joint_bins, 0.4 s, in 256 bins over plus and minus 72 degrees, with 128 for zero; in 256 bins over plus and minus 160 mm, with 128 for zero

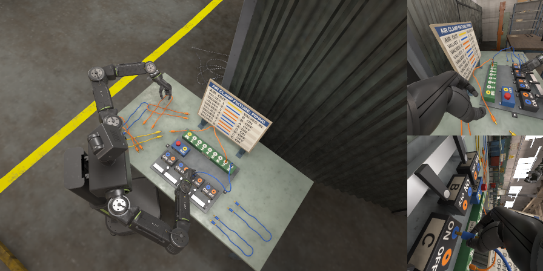R joints 79 44 -114 117 8 -23 11, 480 -32 86, 71 13 -69, -17 99 1, 3, tips 12 28 105, 13 50 106, 6 38 53, -9 36 47, -19 35 43. L joints 75 106 -76 104 137 -63 -16, 374 420 281, -15 -55 -82, -97 26 0, 14, tips 13 -20 105, 13 -58 106, 6 -36 62, -8 -34 55, -18 -33 50. Torso joints 812. Base. Camera 291 -458 1652, 17 39 -90, 97 -20 10

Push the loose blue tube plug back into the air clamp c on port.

126 127 129 127 127 128 128 0 128 128 128 128 128 128 128 128 128 128 128 128 128 128 128 128 128 128 128 128 128 128 45 128 128 128 128 128 128 128 128 128 128 128 128 128 128 128 128 128 128 128
